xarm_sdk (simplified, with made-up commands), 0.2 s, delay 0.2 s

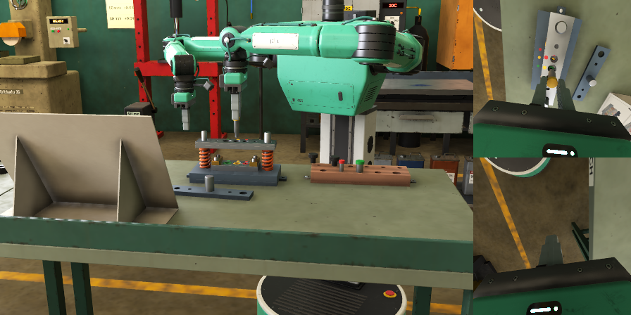R 354 -399 91, 0 1 -100, 92 40 0, 0. L 518 -85 189, 0 0 -100, 92 40 0, 19. Base. Camera 1749 728 474, -80 -53 -27, -55 84 -2
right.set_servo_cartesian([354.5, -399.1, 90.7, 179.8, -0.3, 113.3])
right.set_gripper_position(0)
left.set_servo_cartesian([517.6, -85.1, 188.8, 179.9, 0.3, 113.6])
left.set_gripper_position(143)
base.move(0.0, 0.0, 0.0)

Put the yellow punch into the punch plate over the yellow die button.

right.set_servo_cartesian([354.4, -399.2, 90.7, 179.8, -0.2, 113.3])
left.set_servo_cartesian([517.7, -84.7, 166.1, 179.6, 0.6, 113.1])
left.set_gripper_position(0)
